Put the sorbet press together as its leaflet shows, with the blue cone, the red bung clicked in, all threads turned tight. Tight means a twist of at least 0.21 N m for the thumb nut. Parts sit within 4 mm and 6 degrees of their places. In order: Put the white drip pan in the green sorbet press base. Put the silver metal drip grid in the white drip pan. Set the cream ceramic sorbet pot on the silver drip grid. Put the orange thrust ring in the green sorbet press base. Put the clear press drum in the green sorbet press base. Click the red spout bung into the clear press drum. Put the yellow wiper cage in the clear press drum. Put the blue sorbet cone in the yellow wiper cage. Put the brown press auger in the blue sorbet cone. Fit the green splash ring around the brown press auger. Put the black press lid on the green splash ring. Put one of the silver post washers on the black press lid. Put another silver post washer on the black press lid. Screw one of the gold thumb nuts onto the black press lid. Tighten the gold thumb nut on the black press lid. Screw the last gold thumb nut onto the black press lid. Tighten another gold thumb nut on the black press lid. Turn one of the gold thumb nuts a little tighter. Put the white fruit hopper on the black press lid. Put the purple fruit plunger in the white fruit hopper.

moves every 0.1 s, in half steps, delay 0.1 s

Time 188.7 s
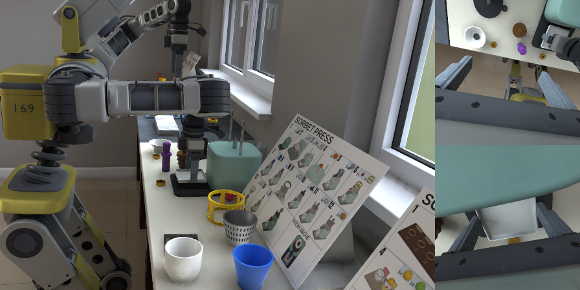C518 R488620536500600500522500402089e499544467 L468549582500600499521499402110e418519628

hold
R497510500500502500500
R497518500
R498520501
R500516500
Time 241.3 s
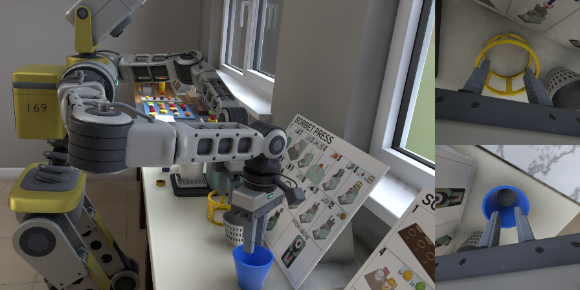C518 R525607420500600500439500421024e462547385 L513616487500600500538500407068e482538548

hold
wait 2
L500482500
L500462503
L501436517
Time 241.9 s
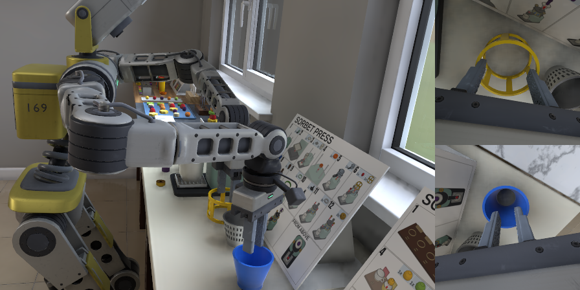C518 R525607420500600500439500421024e462547385 L513613487500600500538500407068e482537549

L503414531500498500500
L504402539
L504400539
L504400539e484448534
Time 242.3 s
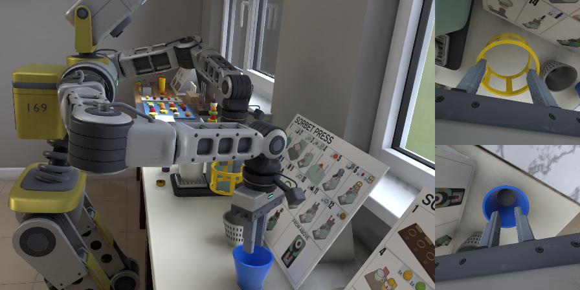C518 R525607420500600500439500421024e462547385 L514597493500600500539500408068e481528556

L502402540e482448531
L503400541e480454530
L505402540500498500500e479458525
L505402543e480460522
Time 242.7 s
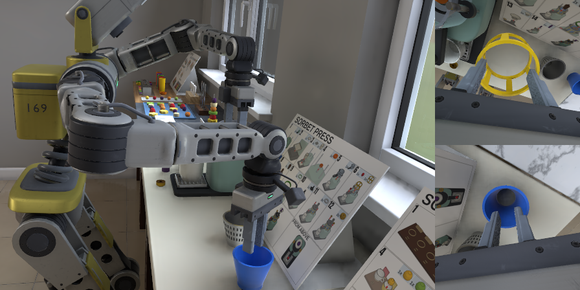C518 R525607420500600500439500421024e462547385 L515571503500600500538499408068e477516564

L504404549e480464522
L506410557501498502500e479468525
L507420567e479472531
L508438582500498500500e479480544
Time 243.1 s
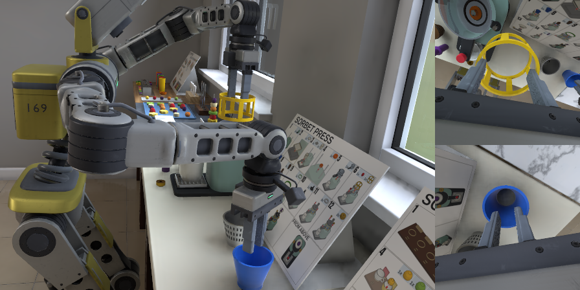C518 R525607420500600500439500421024e462547385 L517551515500600500540500408068e472508570

L509462592e482492557
L510496596500498500500e484504565
L509530592e488516570
L507564565e495528559
